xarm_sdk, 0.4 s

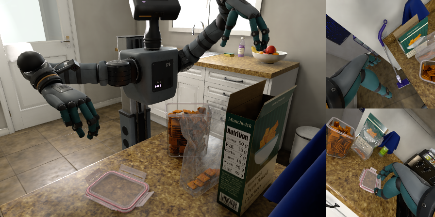R 305 -446 127, 28 8 -96, 94 21 29, 30, tips 15 22 124, 24 66 125, 6 69 126, -10 40 66, -22 39 60. L 450 -4 313, 0 0 -100, -100 0 0, 96, tips 15 12 123, 21 -106 124, 4 -106 125, -13 -107 122, -28 -104 102. Camera 796 -656 391, -67 64 -37, 69 72 0
right.set_servo_cartesian([304.9, -445.6, 127.0, 163.2, -0.8, 102.6])
right.set_gripper_position(265)
right.move_thumb(15.0, 22.5, 124.4)
right.move_index(23.5, 66.0, 125.4)
right.move_middle(5.9, 68.9, 125.5)
right.move_ring(-10.1, 40.1, 65.8)
right.move_little(-21.5, 39.0, 59.8)
left.set_servo_cartesian([449.7, -3.7, 312.6, 179.9, 0.1, -90.0])
left.set_gripper_position(850)
left.move_thumb(15.0, 12.0, 123.1)
left.move_index(21.1, -105.6, 124.2)
left.move_middle(4.0, -106.2, 125.3)
left.move_ring(-12.6, -106.9, 121.5)
left.move_little(-28.2, -104.4, 102.2)

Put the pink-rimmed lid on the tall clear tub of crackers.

right.set_servo_cartesian([314.2, -457.4, 63.4, 157.5, -0.1, 106.7])
right.set_gripper_position(180)
right.move_thumb(15.0, 30.4, 123.5)
right.move_index(23.5, 62.2, 124.9)
right.move_middle(5.9, 62.1, 124.5)
right.move_ring(-10.2, 40.2, 65.7)
right.move_little(-20.7, 38.9, 59.9)
left.set_servo_cartesian([449.9, -3.8, 312.5, 180.0, 0.1, -90.0])
